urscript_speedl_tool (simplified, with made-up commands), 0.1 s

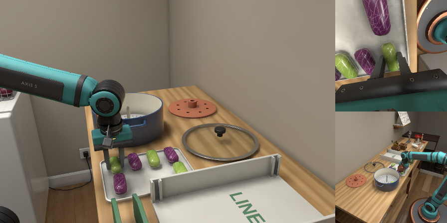R -173 495 757, -2 100 8, -96 0 -30, 30. Camera 1381, -1 39 92, 100 2 0

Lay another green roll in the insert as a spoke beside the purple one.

speedl(in_tool([-0.009, -0.001, -0.068, 0.00, 0.00, 0.00]), a=5)
rq_move(189)
